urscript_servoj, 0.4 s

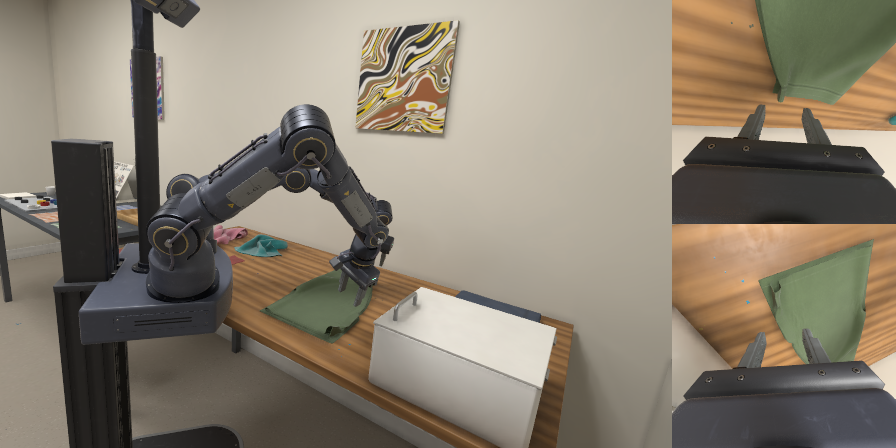R joints 17 44 19 98 -17 41 -16, 487 -150 134, -1 37 -93, -44 83 34, 52. L joints -22 82 -35 37 -13 66 66, 699 156 122, 16 43 -89, -75 64 17, 53. Torso joints 593. Base. Camera 117 -1020 550, 33 92 -23, 94 -32 8
servoj([0.3038, 0.7662, 0.3275, 1.7116, -0.2993, 0.7217, -0.2865]) # right
rq_move(134) # right
servoj([-0.3844, 1.4295, -0.6194, 0.6467, -0.2241, 1.1465, 1.1585]) # left
rq_move(133) # left
set_torso([0.593])
set_base([0.000, 0.000, 0.0000])

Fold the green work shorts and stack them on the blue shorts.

servoj([0.3022, 0.8017, 0.3903, 1.6481, -0.3340, 0.7948, -0.4406]) # right
rq_move(127) # right
servoj([-0.4419, 1.3709, -0.6475, 0.7785, -0.1963, 1.1521, 1.3208]) # left
